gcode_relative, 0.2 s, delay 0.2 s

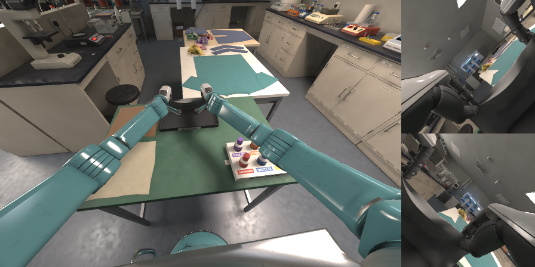R 775 -117 900, 60 -1 -80, 80 9 60, 0, tips 16 37 124, 21 52 126, 4 53 124. L 779 73 902, 60 -1 -80, -80 12 -59, 0, tips 16 -37 124, 22 -52 126, 4 -54 124. Base. Head -8 50. Camera 154 -11 1334, 64 -9 -77, -14 -99 0

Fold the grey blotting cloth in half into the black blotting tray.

T1 G91 G1 X-9.7 Y-0.5 Z-8.9 A-0.4 B0.7 C-0.1 S0.0
T2 G91 G1 X-10.0 Y0.6 Z-9.3 A0.1 B0.7 C0.0 S0.0
